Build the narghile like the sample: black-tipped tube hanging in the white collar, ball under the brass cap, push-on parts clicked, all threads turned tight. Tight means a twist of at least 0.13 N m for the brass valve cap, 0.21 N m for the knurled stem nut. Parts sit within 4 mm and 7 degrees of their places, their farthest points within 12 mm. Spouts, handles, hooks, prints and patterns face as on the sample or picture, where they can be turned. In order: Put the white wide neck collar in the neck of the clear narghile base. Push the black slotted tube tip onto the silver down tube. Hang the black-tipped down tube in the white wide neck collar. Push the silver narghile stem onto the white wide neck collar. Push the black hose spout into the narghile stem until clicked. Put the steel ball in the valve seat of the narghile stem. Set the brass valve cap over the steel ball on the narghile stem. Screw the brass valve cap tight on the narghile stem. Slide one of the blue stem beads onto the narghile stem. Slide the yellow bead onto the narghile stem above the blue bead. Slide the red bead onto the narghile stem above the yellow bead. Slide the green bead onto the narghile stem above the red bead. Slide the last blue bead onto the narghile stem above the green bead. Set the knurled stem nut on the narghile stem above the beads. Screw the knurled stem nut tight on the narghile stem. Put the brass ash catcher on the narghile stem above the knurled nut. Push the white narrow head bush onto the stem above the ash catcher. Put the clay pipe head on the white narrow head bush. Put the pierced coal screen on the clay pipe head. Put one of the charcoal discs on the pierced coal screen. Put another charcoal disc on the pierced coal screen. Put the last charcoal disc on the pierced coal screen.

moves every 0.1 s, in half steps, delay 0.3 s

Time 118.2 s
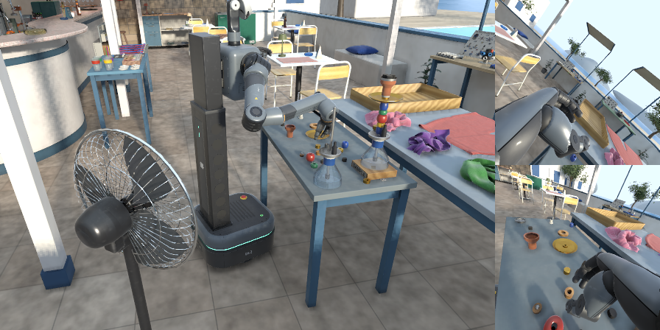C527 R588670658472594520558500582033t517522624i526571625m506571625r487540567e505626596 L529600838580518443442500418036t517480624i526427625m506427624r487460567e433647787

R500500502 L498500500 B500500569
B500500573
B500500574
B500500572
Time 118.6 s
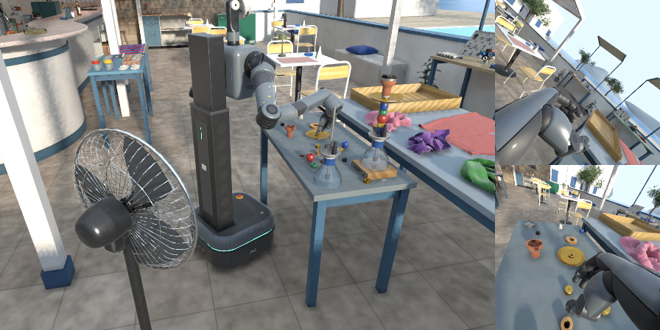C527 R593670679469594515543500590033t517522624i526571625m506571625r487540567e520626603 L504600846589518458457500410036t517480624i526427625m506427624r487460567e419647780

R500498500 B500500566
B500500558
B500500547
B500500535
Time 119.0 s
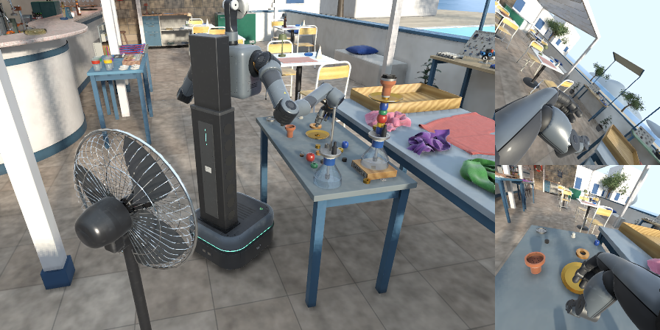C527 R594670707466594507522501598033t517522624i526571625m506571625r487540567e540626616 L470600850596518478478500403036t517480624i526427625m506427624r487460567e403647767

R500500498 L502500500 B500500522
L504500500
R502500498 B495500500
R502502498 B487500498
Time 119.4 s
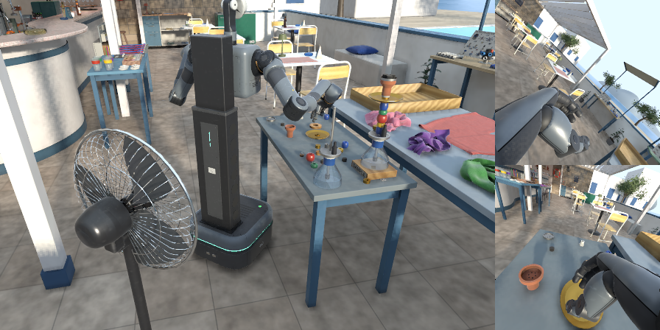C527 R592670723466594503509501600033t517522624i526571625m506571625r487540567e552626627 L450600849598518491491500400036t517480624i526427625m506427624r487460567e393647756

B477500498
L496496494 B469500499
B461500499
B454500499
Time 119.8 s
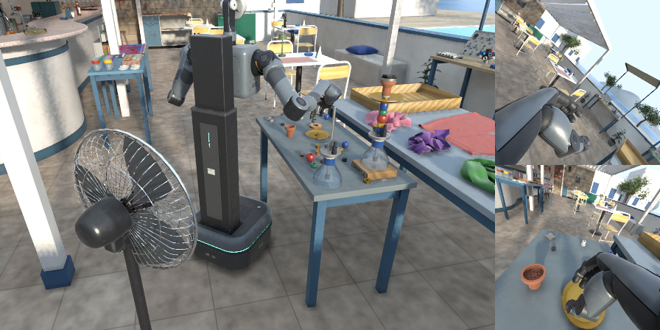C527 R591670721465594502508501600033t517522624i526571625m506571625r487540567e552626626 L448600846598518492491500400036t517480624i526427625m506427624r487460567e391647753

B447500499
B442500500
B438500500
B435500499
